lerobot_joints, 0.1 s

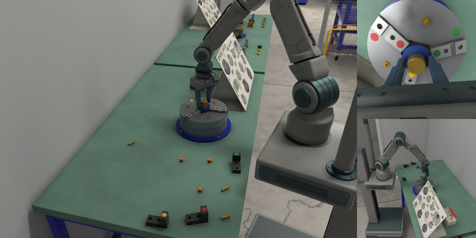R joints 30 31 28 118 -25 36 -139, 498 -57 969, 0 -1 -100, 45 89 0, 44. Torso joints 595. Base. Camera -47 1029 1679, 44 -71 -55, -86 -51 -4
{"j1.pos": 30.0, "j2.pos": 31.3, "j3.pos": 27.9, "j4.pos": 117.6, "j5.pos": -24.6, "j6.pos": 36.4, "j7.pos": -138.7, "grip.pos": 40, "t1.pos": 595.2, "forward.pos": 0.0, "left.pos": 0.0, "turn_left.pos": 0.0}

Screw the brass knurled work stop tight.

{"j1.pos": 29.9, "j2.pos": 31.2, "j3.pos": 27.7, "j4.pos": 117.7, "j5.pos": -24.6, "j6.pos": 36.4, "j7.pos": -138.2, "grip.pos": 4, "t1.pos": 595.2, "forward.pos": 0.0, "left.pos": 0.0, "turn_left.pos": 0.0}
